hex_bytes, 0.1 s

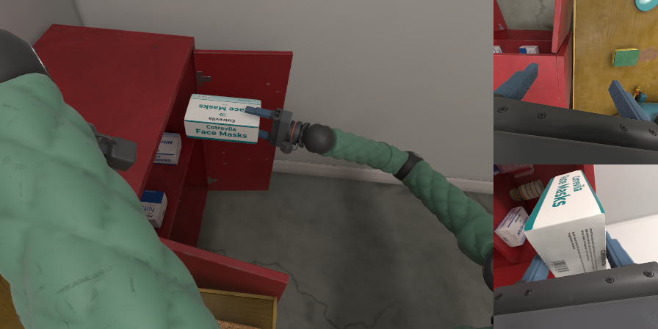R 34 656 652, -95 0 32, 0 -100 0, 71. L -195 374 195, 0 100 0, -30 0 -95, 110. Camera 1037, 3 80 60, 100 -4 0

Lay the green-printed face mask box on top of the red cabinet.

7FD92D813800800800607800800800800800800000
